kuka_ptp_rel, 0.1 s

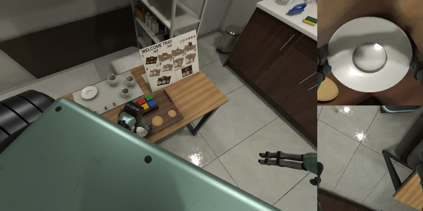R joints -8 91 143 84 -84 -37, 314 -327 340, 0 0 -100, 0 100 0, 126, tips 0 -75 146, 12 74 147, -12 74 147. L joints -23 3 113 3 -90 -73, 288 247 37, -1 0 -100, -27 96 0, 102, tips 0 61 145, 12 -58 147, -12 -57 147. Torso joints 859. Base. Camera 110 29 802, 42 22 -88, 46 -89 0

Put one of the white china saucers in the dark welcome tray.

R: PTP_REL {A1 -0.03, A2 0.08, A3 -0.02, A4 0.03, A5 0.10, A6 -0.01}
L: PTP_REL {A1 0.06, A2 -0.10, A3 -0.19, A4 -0.09, A5 0.12, A6 -0.05}
L: GRIP(86.9)
